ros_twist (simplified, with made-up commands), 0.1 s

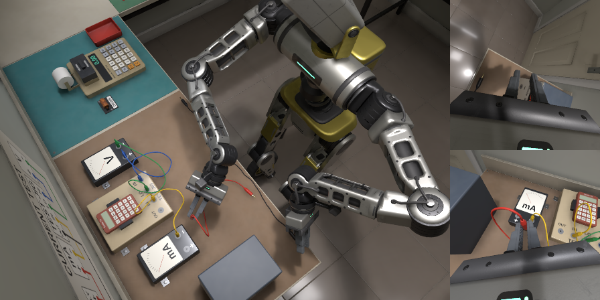R 576 91 149, 71 25 -66, 48 -85 20, 11. L 383 354 175, 30 58 -76, 87 17 47, 22. Base. Camera 703 400 1182, -28 -37 -89, -81 59 1

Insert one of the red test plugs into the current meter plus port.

right_twist: {linear: {x: 0.152, y: 0.120, z: -0.120}, angular: {x: 0.47, y: 0.15, z: -0.03}}
right_gripper: {position: 0.000}
left_twist: {linear: {x: 0.000, y: 0.000, z: 0.000}, angular: {x: 0.00, y: 0.00, z: 0.00}}
left_gripper: {position: 0.022}
cmd_vel: {linear: {x: 0.000, y: 0.000}, angular: {z: 0.00}}
